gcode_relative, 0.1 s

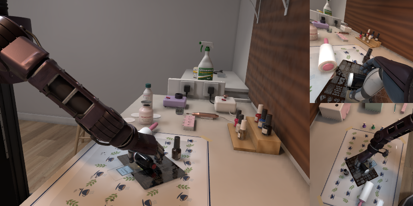R 605 -132 775, -12 40 -91, 86 50 10, 58, tips 13 4 105, 18 75 105, 3 74 105, -10 75 102, -23 75 91. Camera 748 -698 1109, -19 94 -28, 98 21 3

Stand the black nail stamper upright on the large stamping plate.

G91 G1 X-0.6 Y-0.4 Z-0.5 A1.2 B-0.8 C-3.1 S49.3
M100 (index) 0.0 -1.2 0.0
M100 (middle) 0.0 -1.1 0.0
M100 (ring) 0.0 -1.0 0.0
M100 (little) 0.1 -1.3 -0.3
